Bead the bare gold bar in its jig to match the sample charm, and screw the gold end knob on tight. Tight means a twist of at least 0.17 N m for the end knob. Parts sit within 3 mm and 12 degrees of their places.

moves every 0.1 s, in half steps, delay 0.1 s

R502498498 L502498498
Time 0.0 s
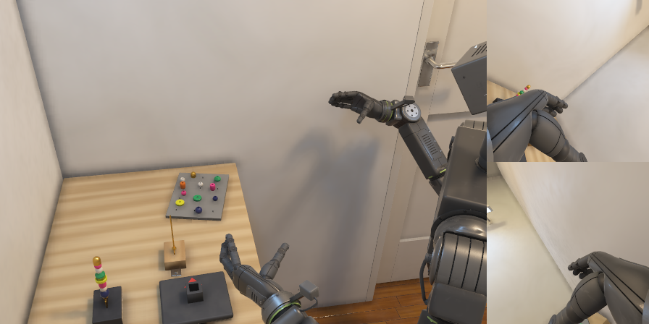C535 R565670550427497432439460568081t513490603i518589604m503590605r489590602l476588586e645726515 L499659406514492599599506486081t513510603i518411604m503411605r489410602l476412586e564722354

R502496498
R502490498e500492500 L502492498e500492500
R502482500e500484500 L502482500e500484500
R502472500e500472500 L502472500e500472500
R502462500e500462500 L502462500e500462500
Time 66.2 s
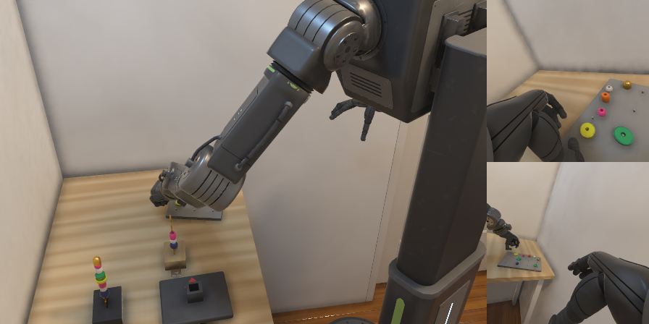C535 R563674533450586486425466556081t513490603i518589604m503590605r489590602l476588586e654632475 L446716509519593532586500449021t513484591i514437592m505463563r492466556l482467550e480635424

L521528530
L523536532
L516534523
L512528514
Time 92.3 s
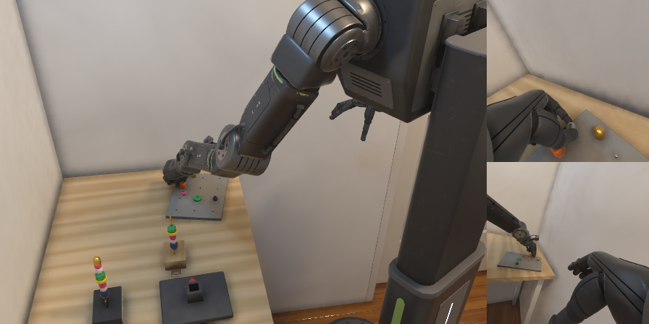C535 R563674533450586486425466556081t513490603i518589604m503590605r489590602l476588586e654632475 L449720539515591538593500464000t513466604i512443605m505463560r492467553l482467548e494642456

L499444480t501497499i501504499m500500497r500499498l501500498
L499424455500504500500l500499499
L499408431500510500500m500500499
L500404405500514500500
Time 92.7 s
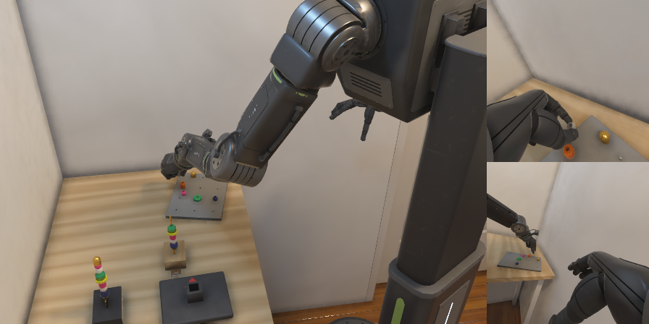C535 R563674533450586486425466556081t513490603i518589604m503590605r489590602l476588586e654632475 L448713537514591538594500465001t513467604i513443605m506463557r492466551l482467546e492643448

L501406387500518500500
L501414374500520500500t501495499
L500424368500520498500i500504499l500500499e442426348
L499434362500520498500i500505499r500499499
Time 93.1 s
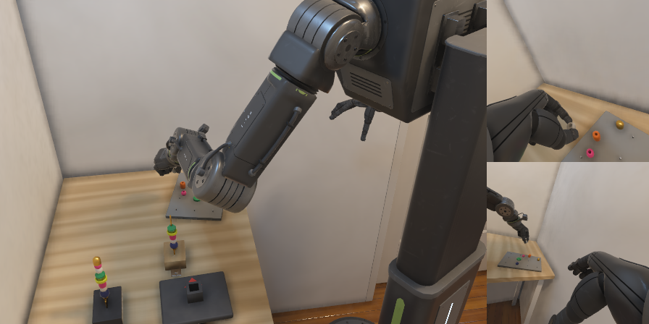C535 R563674533450586486425466556081t513490603i518589604m503590605r489590602l476588586e654632475 L448698519517592537590501457001t513466604i513443605m506463557r492466551l482466546e485639426

L498442358500520498500m500500499
L496450355500520498500
L496456353500520498500
L497464351500520498500
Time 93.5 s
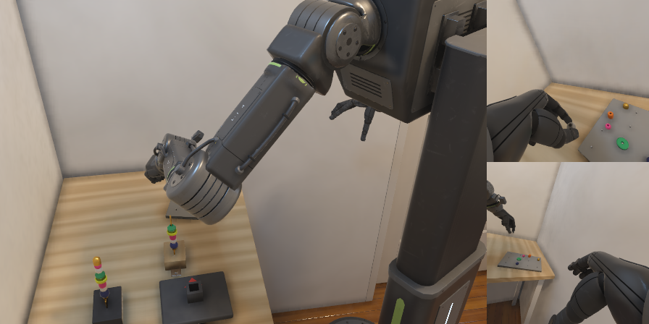C535 R563674532450586486425466556081t513490603i518589604m503590605r489590602l476588586e654632475 L447689497520591535586501448000t514466604i513443605m506463556r492465550l482466545e478625404

L497470351500520500500
L498478358498520498500
L502484368498520498500
L506494390498516498500
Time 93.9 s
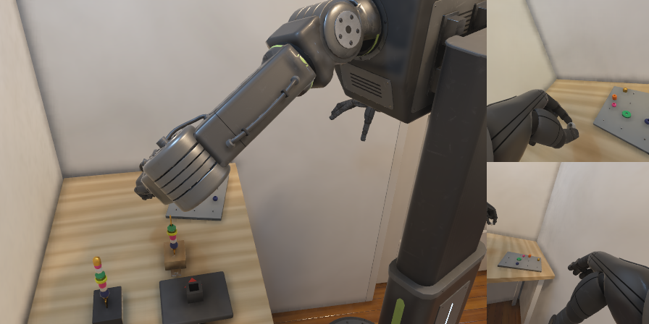C535 R563674532450586486425466556081t513490603i518589604m503590605r489590602l476588586e654632475 L447685477523591533581501441000t514466604i513443605m506463556r492465550l482466545e474605389

L512500415500514500500
L512504443
L508502467
hold
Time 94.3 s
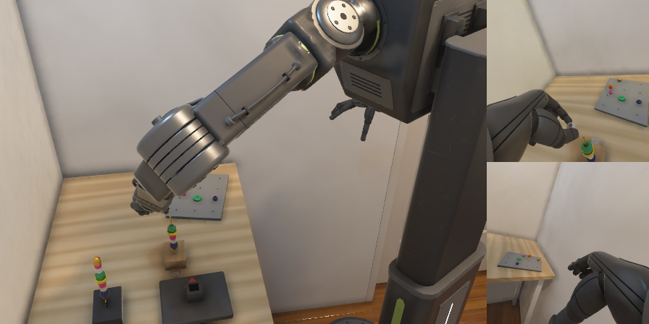C535 R563674532450586486425466556081t513490603i518589604m503590605r489590602l476588586e654632475 L448685462526591531576500435000t514466604i513443605m506463556r492465550l482466545e474594384

Lt500497499i500503499
Lm500500501
Lr500500501
Ll500500501
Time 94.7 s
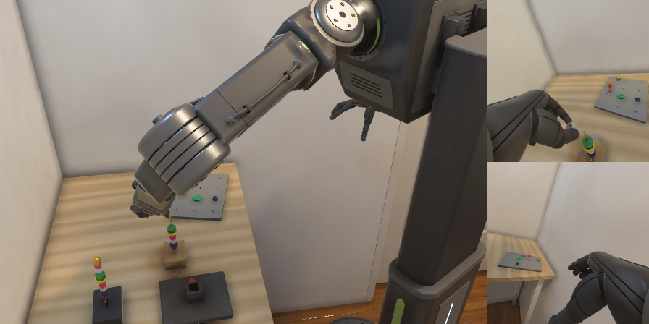C535 R563674532450586486425466556081t513490603i518589604m503590605r489590602l476588586e654632475 L448685460526591531576500435001t514467604i512443605m506463556r492465550l482466545e475593383

L510500504
L521500510
L528502513
L526504513
L521506510
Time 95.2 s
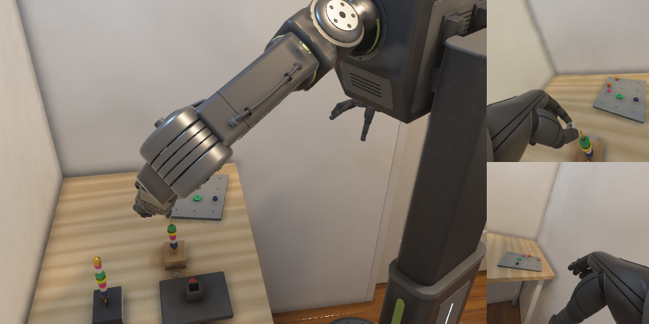C535 R563674532451586486425466556081t513490603i518589604m503590605r489590602l476588586e654632475 L450685461526591531576500435001t514467604i512443605m506463557r492465551l482466546e476594382

L512508504
L506510503
L502512500
L502514500
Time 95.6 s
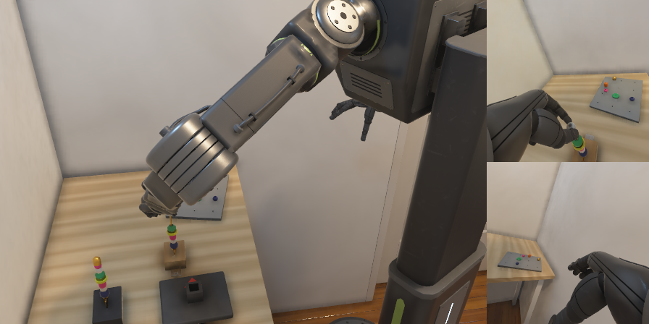C535 R563674532450586486425466556081t513490603i518589604m503590605r489590602l476588586e654632475 L453686462526591531576500435001t514467604i512443605m506463557r492465551l482466546e477597382

L502516500
L502522500
L502528502
L502532500
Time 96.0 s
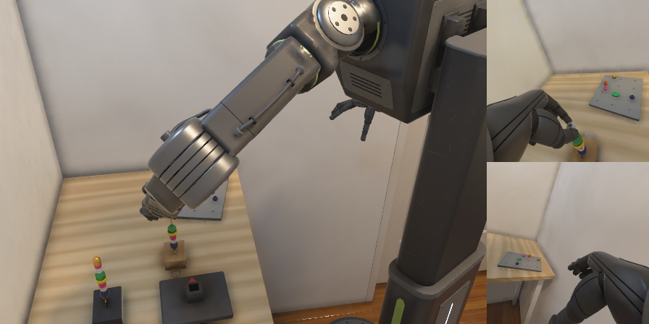C535 R563674532451586486425466556081t513490603i518589604m503590605r489590602l476588586e654632475 L453689462526591531576500435001t514467604i512443605m506463557r492465551l482466546e477599382

L502528502
L502520500
hold
hold
